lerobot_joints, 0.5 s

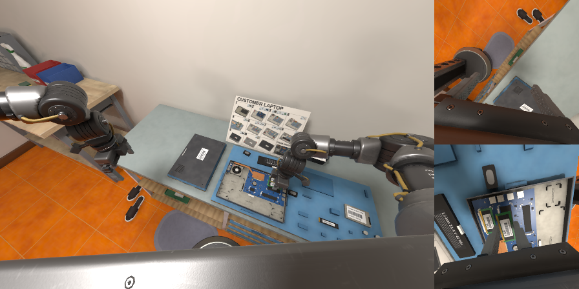R joints 66 47 -98 111 -71 -24 84, 404 -310 900, 0 0 -100, -92 39 0, 29. L joints 106 51 -115 121 -74 2 68, 440 338 1090, 0 0 -100, 100 0 0, 110. Torso joints 893. Base. Camera 125 -10 1583, 62 -3 -78, -5 -100 0
{"right_j1.pos": 66.1, "right_j2.pos": 46.8, "right_j3.pos": -97.8, "right_j4.pos": 110.5, "right_j5.pos": -71.2, "right_j6.pos": -24.2, "right_j7.pos": 83.9, "right_grip.pos": 26, "left_j1.pos": 105.7, "left_j2.pos": 51.2, "left_j3.pos": -114.8, "left_j4.pos": 121.1, "left_j5.pos": -74.2, "left_j6.pos": 2.0, "left_j7.pos": 68.0, "left_grip.pos": 100, "t1.pos": 893.0, "forward.pos": 0.0, "left.pos": 0.0, "turn_left.pos": 0.0}

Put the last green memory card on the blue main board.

{"right_j1.pos": 63.4, "right_j2.pos": 47.0, "right_j3.pos": -98.0, "right_j4.pos": 108.4, "right_j5.pos": -68.6, "right_j6.pos": -25.4, "right_j7.pos": 82.8, "right_grip.pos": 18, "left_j1.pos": 105.7, "left_j2.pos": 51.3, "left_j3.pos": -114.8, "left_j4.pos": 121.1, "left_j5.pos": -74.2, "left_j6.pos": 1.9, "left_j7.pos": 68.0, "left_grip.pos": 100, "t1.pos": 893.0, "forward.pos": 0.0, "left.pos": 0.0, "turn_left.pos": 0.0}
